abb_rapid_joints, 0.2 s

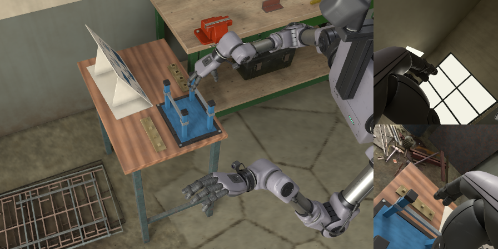R joints -8 56 124 40 -67 13, 453 -428 288, 4 -15 -99, 97 24 0, 96, tips 15 -12 123, 26 105 124, 5 107 125, -11 40 66, -27 37 60. L joints 20 9 124 158 47 -167, 627 257 530, 83 35 -43, -44 -4 -90, 96, tips 15 12 123, 26 -105 124, 5 -106 125, -16 -106 122, -40 -102 103. Torso joints 597. Base. Camera 771 846 1569, -12 -63 -76, -98 18 1
T_ROB_R: MoveAbsJ [-8.4,55.7,124.1,39.8,-66.9,12.9], vmax, fine, tool0;
T_ROB_R: g_MoveTo 96.0;
T_ROB_R: Set_thumb [14.9,-12.4,122.7];
T_ROB_R: Set_index [25.9,105.3,124.5];
T_ROB_R: Set_middle [5.0,106.6,125.5];
T_ROB_R: Set_ring [-11.3,40.1,66.2];
T_ROB_R: Set_little [-27.0,37.4,59.8];
T_ROB_L: MoveAbsJ [20.4,8.9,124.3,158.1,47.5,-166.6], vmax, fine, tool0;
T_ROB_L: g_MoveTo 96.0;
T_ROB_L: Set_thumb [15.0,12.0,123.1];
T_ROB_L: Set_index [25.9,-105.4,124.4];
T_ROB_L: Set_middle [5.0,-106.2,125.3];
T_ROB_L: Set_ring [-16.1,-106.3,121.7];
T_ROB_L: Set_little [-39.7,-102.0,103.2];
Set_torso [597.2];
Set_base [0.0,0.0,0.0];

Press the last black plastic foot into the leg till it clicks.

Stop;
